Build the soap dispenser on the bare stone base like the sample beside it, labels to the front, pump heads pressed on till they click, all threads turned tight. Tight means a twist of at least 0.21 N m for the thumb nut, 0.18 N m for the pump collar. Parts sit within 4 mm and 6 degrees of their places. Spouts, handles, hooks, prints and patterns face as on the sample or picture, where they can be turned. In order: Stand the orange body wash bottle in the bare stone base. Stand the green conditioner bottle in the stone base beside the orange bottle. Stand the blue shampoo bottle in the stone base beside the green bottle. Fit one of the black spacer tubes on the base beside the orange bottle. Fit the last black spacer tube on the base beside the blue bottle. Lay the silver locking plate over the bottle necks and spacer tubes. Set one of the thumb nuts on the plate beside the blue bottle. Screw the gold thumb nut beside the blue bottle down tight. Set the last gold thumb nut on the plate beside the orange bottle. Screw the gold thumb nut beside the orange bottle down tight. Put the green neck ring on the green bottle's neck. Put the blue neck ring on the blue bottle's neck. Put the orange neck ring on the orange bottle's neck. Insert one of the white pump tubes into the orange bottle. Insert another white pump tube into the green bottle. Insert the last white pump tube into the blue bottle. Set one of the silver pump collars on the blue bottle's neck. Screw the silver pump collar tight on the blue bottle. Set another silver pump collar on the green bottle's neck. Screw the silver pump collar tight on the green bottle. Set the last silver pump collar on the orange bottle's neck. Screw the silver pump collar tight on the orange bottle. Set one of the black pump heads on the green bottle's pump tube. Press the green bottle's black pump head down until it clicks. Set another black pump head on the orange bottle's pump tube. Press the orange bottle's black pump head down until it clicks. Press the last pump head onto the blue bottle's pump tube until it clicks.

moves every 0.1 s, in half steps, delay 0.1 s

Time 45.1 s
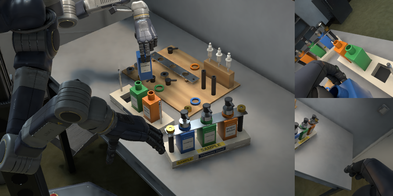C539 R477693441500600500592500540096t515488623i521606624m504606625r487607622l472604602e407697447 L474747621500600500483500599044t515484624i524425625m506425625r490458556l478458551e400714654

L464496460499562502500e537482513
L465496459499564502500e541484507
L465498459498564499500e546474515
L465498459498564499500e549462524
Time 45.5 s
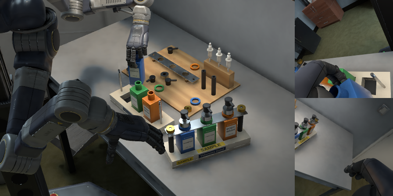C539 R477693441500600500592500540096t515488623i521606624m504606625r487607622l472604602e407698447 L466746611500600500538500593044t515484624i524425625m506425625r490458556l478458551e410708659

L464498460500562500500e557452523
L467502463500558500500e560454515
L477518474500542500500e546466508
L486530485500524500500e524486500
